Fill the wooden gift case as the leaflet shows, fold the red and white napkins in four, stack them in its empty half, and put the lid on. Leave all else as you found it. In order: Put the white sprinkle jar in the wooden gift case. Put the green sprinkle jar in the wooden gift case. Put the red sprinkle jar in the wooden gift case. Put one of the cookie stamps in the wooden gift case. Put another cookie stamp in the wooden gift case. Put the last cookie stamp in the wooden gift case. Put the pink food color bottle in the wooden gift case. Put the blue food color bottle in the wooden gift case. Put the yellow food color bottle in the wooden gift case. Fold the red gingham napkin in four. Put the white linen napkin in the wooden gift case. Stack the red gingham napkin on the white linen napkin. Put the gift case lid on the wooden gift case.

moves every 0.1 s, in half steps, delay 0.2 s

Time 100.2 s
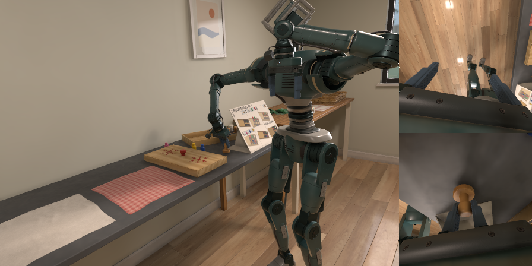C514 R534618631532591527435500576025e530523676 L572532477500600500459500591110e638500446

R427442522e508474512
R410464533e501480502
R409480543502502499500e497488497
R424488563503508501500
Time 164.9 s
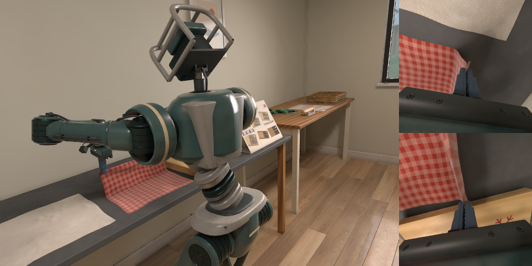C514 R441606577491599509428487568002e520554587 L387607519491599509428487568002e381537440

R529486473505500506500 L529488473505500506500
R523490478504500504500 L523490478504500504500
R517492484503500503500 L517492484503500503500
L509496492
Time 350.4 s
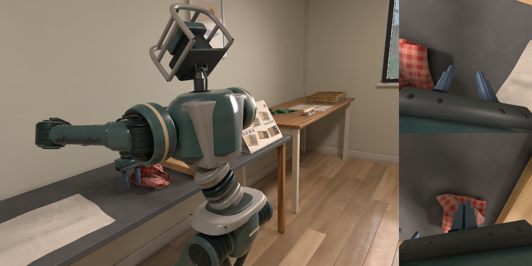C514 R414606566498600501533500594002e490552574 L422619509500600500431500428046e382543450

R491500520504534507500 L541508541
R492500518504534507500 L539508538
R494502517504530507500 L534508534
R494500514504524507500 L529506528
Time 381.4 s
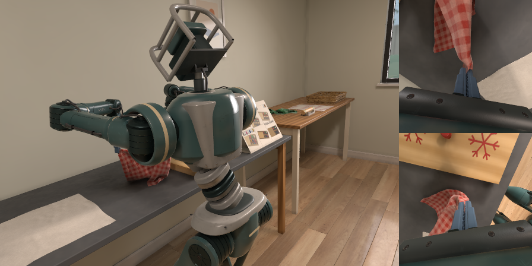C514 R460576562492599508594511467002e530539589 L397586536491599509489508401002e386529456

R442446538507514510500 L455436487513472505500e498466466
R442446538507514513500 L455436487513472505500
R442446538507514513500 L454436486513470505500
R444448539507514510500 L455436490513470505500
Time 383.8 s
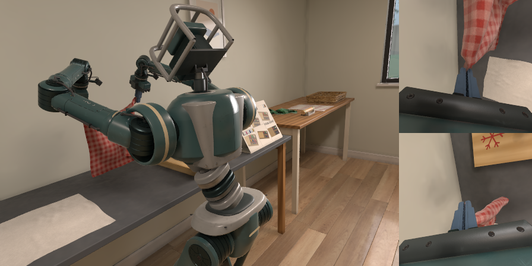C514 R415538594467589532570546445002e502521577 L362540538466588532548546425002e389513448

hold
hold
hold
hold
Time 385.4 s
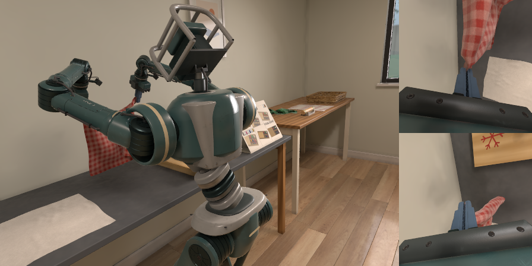C514 R415538594467589532570546445002e502521577 L362540538466588532548546425002e389513448

hold
hold
hold
R499500501504492499500
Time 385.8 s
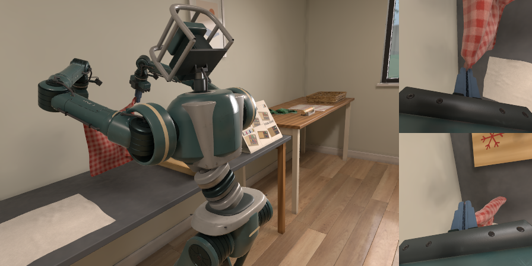C514 R415538594467589532570546445002e502521577 L362540538466588532548546425002e389513448

R499500501507482496500
R499500501510476490500 L499500499
R500498503512472489500 L499500499501498499500
R497498503514470489500
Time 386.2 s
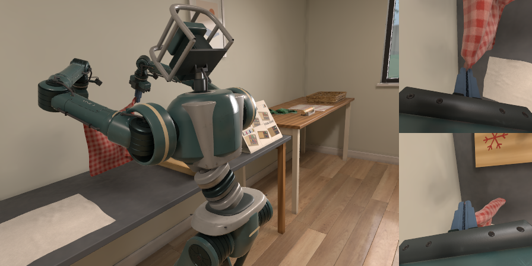C514 R415538594466588532575546453002e502521577 L362540538466588532548546425002e389513448

R497498503514468489500 L499500499
R499500501514468489500
R500498503514468489500 L499498499
R500498503514470489500
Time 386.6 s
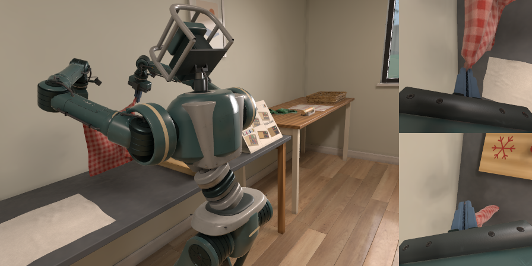C514 R415538595466588534588543479002e502521577 L362540537466588532549546426002e389513448

R498498504514470489500 L499498499
R497500503514468489500
R497498503513468488500 L499500499501498499500
R499498501513470488500
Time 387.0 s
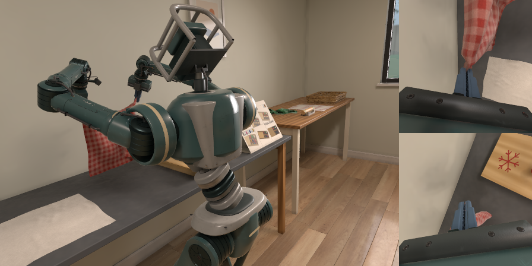C514 R414538595465587535593537501002e502520577 L362540537466588532549546426002e389513447

R499498501514470489500 L499500499
R499500501513470490500
R500498503513470490500 L499498499
R498498504514468489500
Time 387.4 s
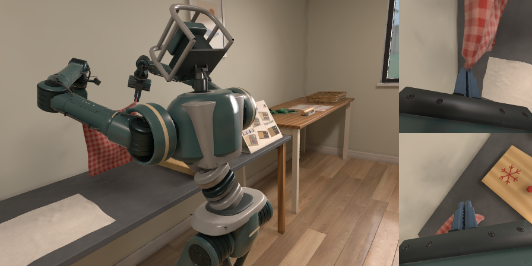C514 R414538596464586536593528526002e503520577 L361540537466588533550546427002e388513447

R497498503514468489500 L499498499500498500500
R497500503513468488500 L499500499
R499500501513470488500
R499500501514470489500 L499500499
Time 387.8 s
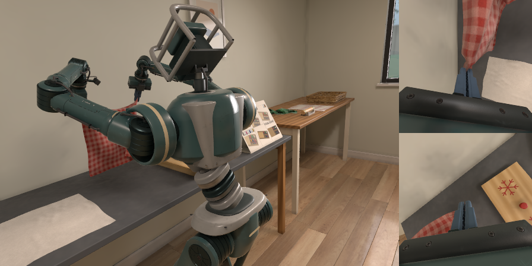C514 R414537596463586536586517549002e503520578 L361540537466588532551546427002e389513447

R499498501514468489500
R499498501514470489500 L499498499501498499500
R499500501513474490500
R499500501510480493500
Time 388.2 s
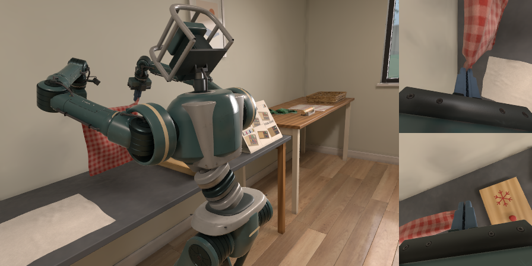C514 R413537597462585536573504568002e503520578 L361540536466588532551546427002e388513447

R499500501506486495500
R499500501503492497500
hold
hold
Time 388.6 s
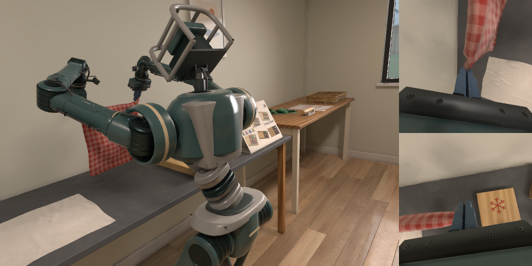C514 R413537597461585536563496577002e504519578 L361539536466588532551546428002e388513447

hold
hold
hold
hold
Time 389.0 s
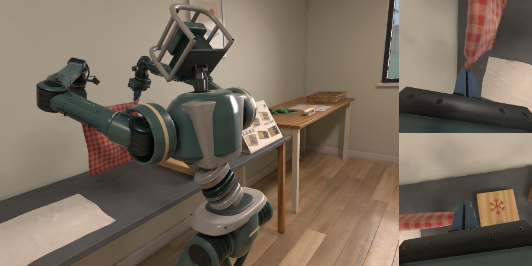C514 R413537597461584536563496578002e504520578 L361539536466588532551546428002e388513447

hold
hold
hold
hold
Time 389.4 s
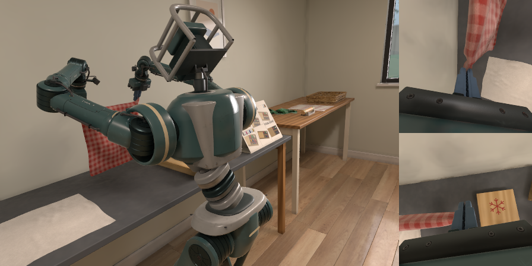C514 R413537597461585536563496577002e504520578 L361539536466588532551546428002e388513447

hold
hold
hold
hold
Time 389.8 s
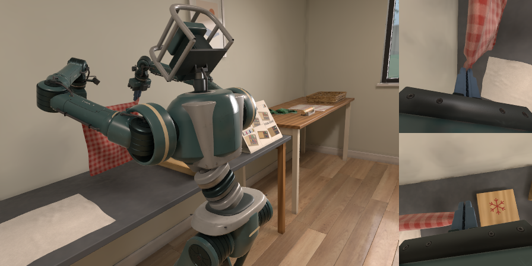C514 R413537597461585536563496577002e504520578 L361539536466588532551546428002e388513447

R504518496500498497500 L502518496500502500500
R509538492497498494500 L506538492497504500500
R510558488496496493500 L507560487496504498500
R513568485496496493500 L512568486494504497500
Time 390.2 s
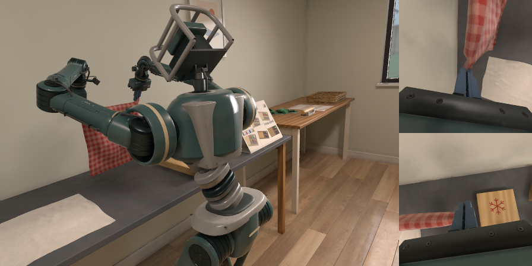C514 R414541596462585535562495578002e504521579 L361543535467589532550546427002e387515445

R519572482497494491500 L516572482492504497500
R523570478496494490500 L522568477492506497500
R532564470495494491500 L529562470493504496500e490516471
R539560463493496490500 L538558464495504494500e491512467
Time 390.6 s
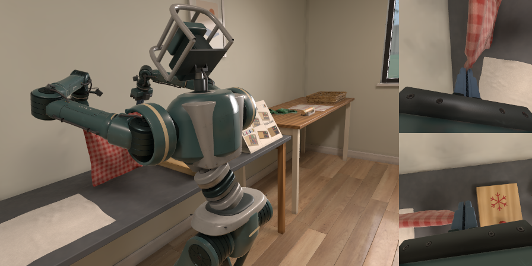C514 R417553593465588533560494580002e508527582 L364556532469591529549541423002e384520441

R542554460493496490500 L541554462493504493500
R541552459493496490500 L541554462492504494500
R541552462495496491500 L539554463492502494500
R541554462493496490500 L539554463492502494500
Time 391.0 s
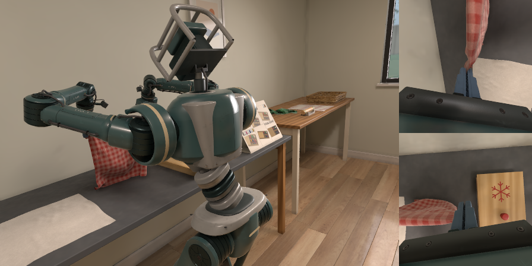C514 R425566585470591528556493582002e513532585 L372568525474593526548536420002e383524435

R542554460493494490500e521514508 L541554462493502493500
R542554460492494491500 L539552463493504493500
R541552462493496493500 L539552463493504493500
R541554462495496491500 L539552463492504494500
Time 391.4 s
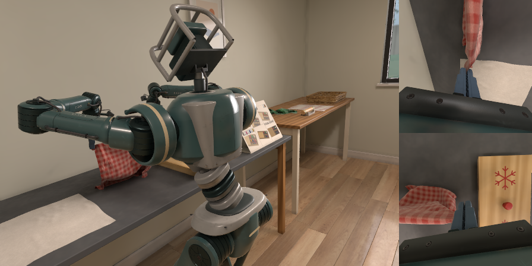C514 R433577577476594523553493585002e518536587 L380580517478595521548530417002e381527430

R541554462493496490500 L541554462492504494500
R542554460493496490500 L541554462492502494500
R542552460493496490500 L541554462493502493500
R542552460495494491500 L542552460493504493500e499512484
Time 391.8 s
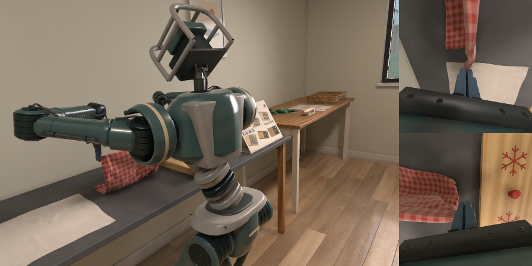C514 R442588569481597518550494586002e522541588 L389591509483597517547523415002e380532426

R542550460493496493500 L542550460495504494500
R544550459492496491500 L542548460492504494500
R544550459492496491500 L542548460492504494500
R542550457493496493500e513516502 L541548462493504493500
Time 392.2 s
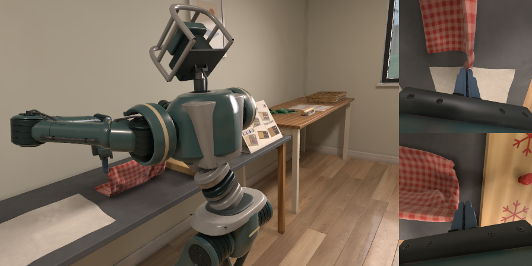C514 R451599560486598513547495588002e525546589 L398602501487598513545517413002e380535423

R542550457493496493500 L542550460493504493500
R544548459493496493500 L542548460493504493500
R544550459492496491500 L542548460493504493500
R542550460493496493500 L542548460493504493500
